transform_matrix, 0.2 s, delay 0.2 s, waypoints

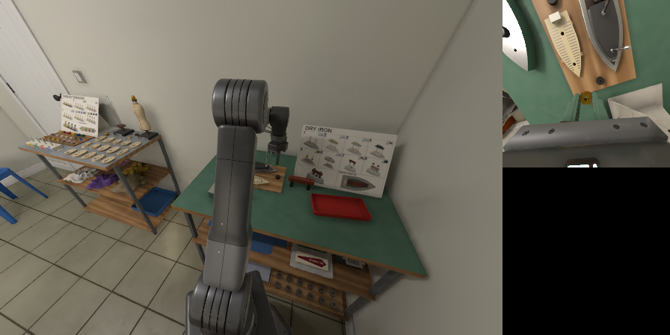R 520 -327 142, 0 0 -100, 68 -73 0, 22. Camera -85 -26 603, 77 -23 -60, -28 -96 0
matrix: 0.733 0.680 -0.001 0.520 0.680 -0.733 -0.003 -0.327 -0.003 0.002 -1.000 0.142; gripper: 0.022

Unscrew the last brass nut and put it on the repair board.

matrix: 0.963 0.270 -0.002 0.491 0.270 -0.963 0.000 -0.328 -0.002 -0.001 -1.000 0.056; gripper: 0.000
